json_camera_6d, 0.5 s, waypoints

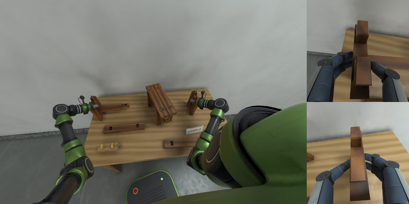R 337 -19 876, -2 -20 98, 100 -3 1, 21, tips 0 -19 144, 12 19 146, -12 19 146. L -462 31 842, -3 -8 100, 99 -13 1, 20, tips 0 20 145, 12 -17 145, -12 -17 145. Base. Camera 1578, 0 -63 -78
{"right": {"position": [0.337, -0.019, 0.876], "rotation": [-0.024, -0.979, -0.203, 1.000, -0.027, 0.015], "gripper": 0.021, "thumb": [0.000, -0.019, 0.144], "index": [0.012, 0.019, 0.146], "middle": [-0.012, 0.019, 0.146]}, "left": {"position": [-0.462, 0.031, 0.842], "rotation": [-0.132, -0.987, -0.087, 0.991, -0.134, 0.014], "gripper": 0.020, "thumb": [0.000, 0.020, 0.145], "index": [0.012, -0.017, 0.145], "middle": [-0.012, -0.017, 0.145]}, "base": [0.000, 0.000, 0.000]}

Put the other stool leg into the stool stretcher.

{"right": {"position": [0.327, -0.050, 0.837], "rotation": [-0.018, -0.979, -0.205, 1.000, -0.021, 0.013], "gripper": 0.006, "thumb": [0.000, 0.003, 0.134], "index": [0.012, 0.000, 0.138], "middle": [-0.012, 0.000, 0.138]}, "left": {"position": [-0.464, 0.031, 0.842], "rotation": [-0.134, -0.987, -0.088, 0.991, -0.136, 0.011], "gripper": 0.005, "thumb": [0.000, -0.005, 0.133], "index": [0.012, -0.002, 0.139], "middle": [-0.012, -0.001, 0.139]}, "base": [0.000, -0.001, 0.000]}
